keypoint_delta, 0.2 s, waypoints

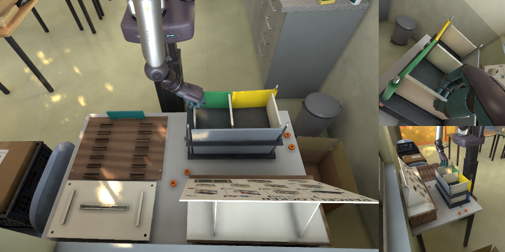R -22 677 576, 0 100 0, 100 0 1, 7, tips 15 36 125, 23 59 125, 6 58 126, -10 40 66, -21 39 60. Base. Camera 917, -5 82 57, 100 6 0

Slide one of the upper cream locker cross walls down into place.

R500500500507500500493500500t500506500i500495500m500495500r500500500l500500500 B500500500
